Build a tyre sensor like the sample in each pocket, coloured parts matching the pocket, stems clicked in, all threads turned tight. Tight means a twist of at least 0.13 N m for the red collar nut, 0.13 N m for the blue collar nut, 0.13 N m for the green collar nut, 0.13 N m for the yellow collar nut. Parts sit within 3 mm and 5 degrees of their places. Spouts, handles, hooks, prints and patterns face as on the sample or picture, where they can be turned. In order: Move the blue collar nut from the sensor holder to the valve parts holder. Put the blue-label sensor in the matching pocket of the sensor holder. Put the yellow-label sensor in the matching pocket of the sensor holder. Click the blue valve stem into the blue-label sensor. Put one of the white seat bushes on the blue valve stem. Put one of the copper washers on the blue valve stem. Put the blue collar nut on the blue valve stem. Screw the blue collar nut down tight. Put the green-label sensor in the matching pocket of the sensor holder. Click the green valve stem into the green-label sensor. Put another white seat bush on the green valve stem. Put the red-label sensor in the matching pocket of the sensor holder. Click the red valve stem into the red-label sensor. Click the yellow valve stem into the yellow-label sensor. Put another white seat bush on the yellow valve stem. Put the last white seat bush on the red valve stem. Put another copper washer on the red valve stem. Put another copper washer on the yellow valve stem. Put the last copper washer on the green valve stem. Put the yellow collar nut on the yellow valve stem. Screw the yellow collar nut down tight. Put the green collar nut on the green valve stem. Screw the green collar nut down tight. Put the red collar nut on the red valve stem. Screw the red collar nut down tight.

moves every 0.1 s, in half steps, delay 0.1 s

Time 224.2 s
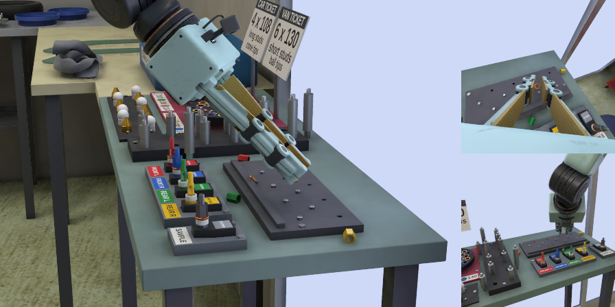C518 R525586509568571482474501403017e452430457

R403460473498492501500
R404476472498492501500
R411492474497492500500
R426508482496494501500
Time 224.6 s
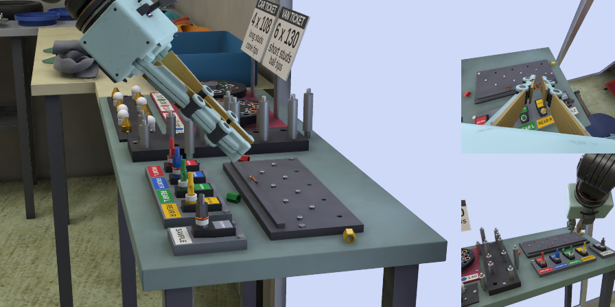C518 R502576503570570489483501401017e434418447

R446512486497498503500
R468512491497500503500
R485510495
R494506500500500503500
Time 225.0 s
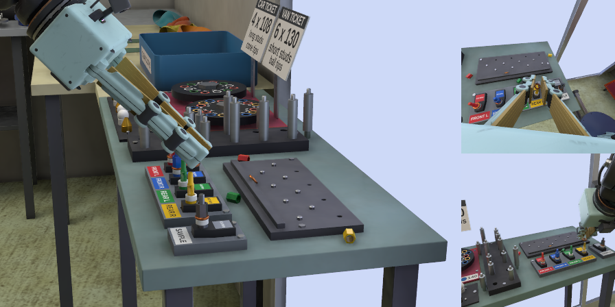C518 R492578500571570491486500401017e429418447

hold
hold
hold
hold
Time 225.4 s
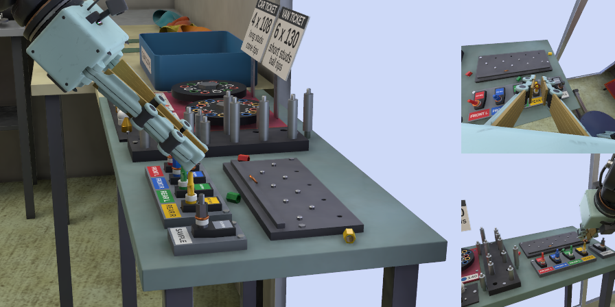C518 R491579500570571491487500401017e429418447

hold
R503504500
R503510500
R501512502
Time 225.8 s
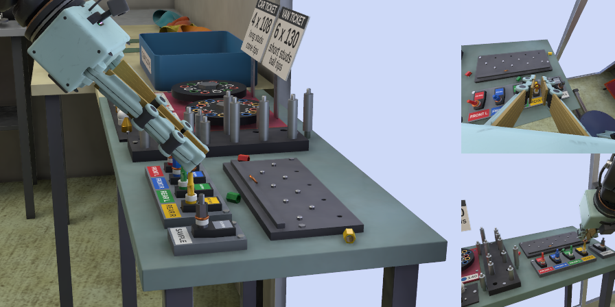C518 R491580500570571490486500401017e430419448

R500510500
R499510498
R499512498
R500512500
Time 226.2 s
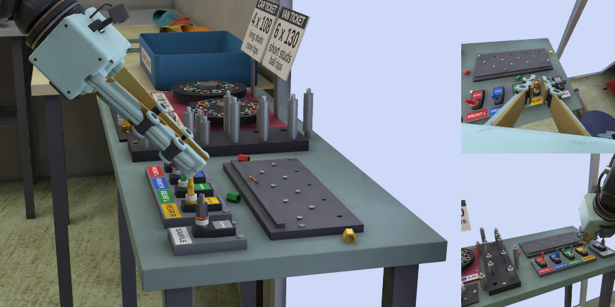C518 R491582500570571491486500401017e430420449

R500512500
R500512500
R500510500
R500510500
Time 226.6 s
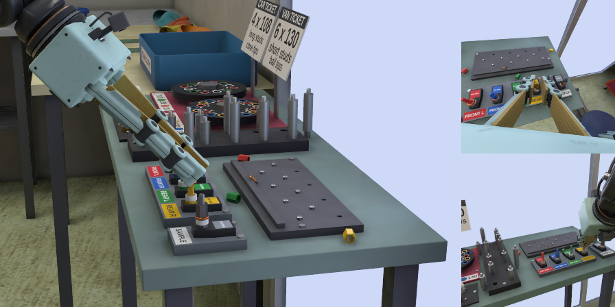C518 R491585500570571490486500401017e430422451

R500510500
R500512500
R500512500
R500512500
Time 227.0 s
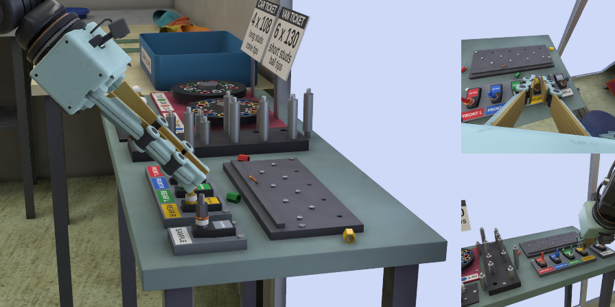C518 R491587500570571490486500401017e430423453

R500510500
R500506500
R500502500500500500512
hold
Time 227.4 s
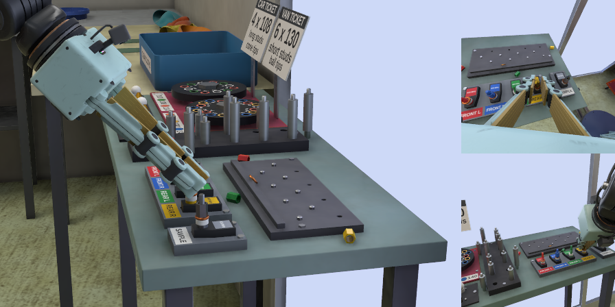C518 R491589500570571490486500401017e430424454

hold
hold
hold
hold
R500492500
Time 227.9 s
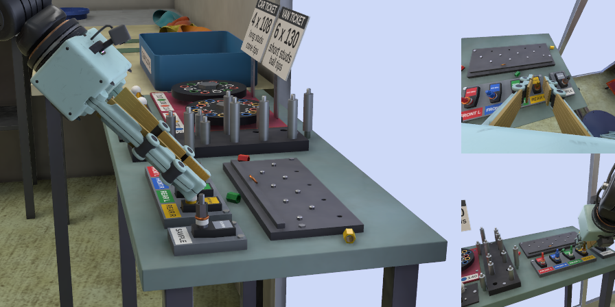C518 R491589500570571490486500401029e430424454

R500484500
R500472500
R500466500
R503464503498500501500
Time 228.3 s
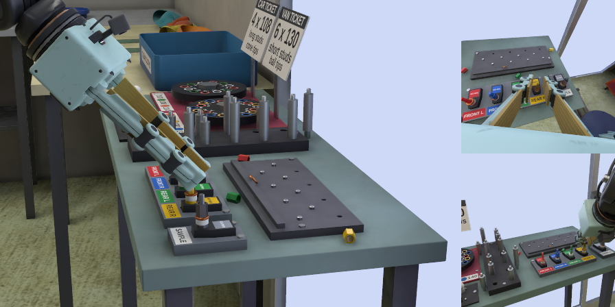C518 R491583500570571491487500401029e430421450

R508470509500498503500
R519480518499494508500
R528490532498490513503
R541496547497486521500
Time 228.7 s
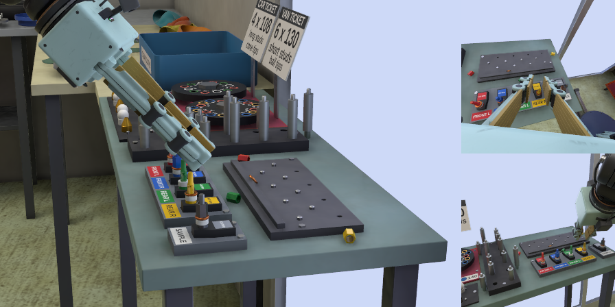C518 R495578504566575493491498400029e434417445

R550500557498482525500
R558504561501480528500
R558516564501478528500
R557524562502478527500
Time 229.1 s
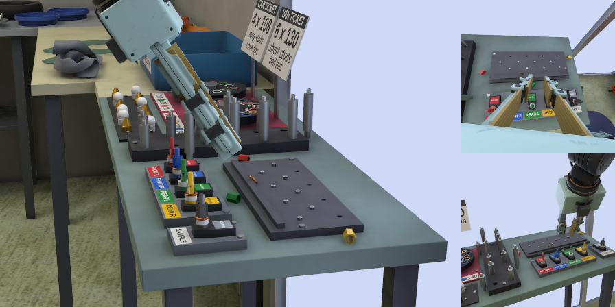C518 R505579516552585497503495400032e444417443

R552532560505478524500
R545532549507482520500
R534530536506486516500
R520524523505490509500
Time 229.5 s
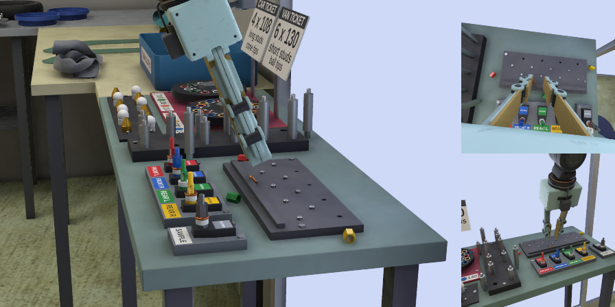C518 R516587528535594504518498402032e460423447

R509516511
R501508502503498500500
R500502500503498500500
hold
